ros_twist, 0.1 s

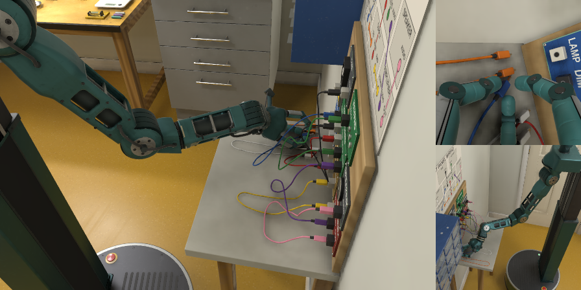R 624 254 21, 82 22 -53, 48 -77 42, 20, tips 0 -19 152, 16 9 152, -16 9 152. Camera 447 -539 746, -6 72 -69, 100 3 -6

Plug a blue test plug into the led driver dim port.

twist: {linear: {x: 0.001, y: 0.000, z: -0.016}, angular: {x: 0.00, y: 0.00, z: 0.00}}
gripper: {position: 0.013}
thumb: {thumb_x: 0.000, thumb_y: 0.000, thumb_z: 0.000}
index: {index_x: 0.000, index_y: 0.000, index_z: 0.000}
middle: {middle_x: 0.000, middle_y: 0.000, middle_z: 0.000}
